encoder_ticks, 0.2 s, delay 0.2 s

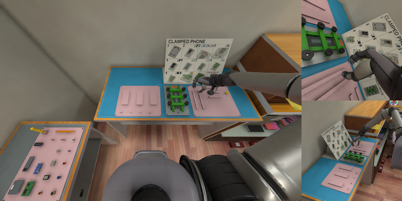R joints 145 50 1 100 -18 -18 -53, 508 -294 96, 0 0 -100, 87 50 0, 33, tips 12 17 104, 20 62 105, 6 62 106, -8 34 55. Torso joints 830. Base. Head 0 59. Camera 118 -2 602, 52 0 -86, 0 -100 0
3702,2618,2057,3189,1844,1844,1450,33,12,17,104,20,62,105,6,62,106,-8,34,55,830,0,0,2048,2049,2719

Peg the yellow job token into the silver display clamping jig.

3707,2604,1965,3102,1899,1880,1550,32,13,17,104,20,62,105,6,63,106,-8,34,55,830,0,0,2048,2049,2719
